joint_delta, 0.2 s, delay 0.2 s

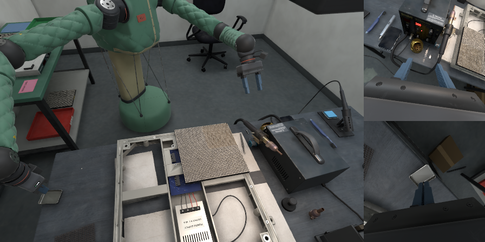R joints 61 92 -69 64 -83 85 48, 518 -1040 64, -2 6 -100, -97 -24 0, 2. L joints 73 5 -62 74 -134 70 25, 978 -232 181, 55 -39 -73, -58 -82 0, 60. Torso joints 535. Camera 1060 -1003 727, -35 57 -74, 84 54 2

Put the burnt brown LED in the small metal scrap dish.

R500501500501500500501499 L502500499500502507501500
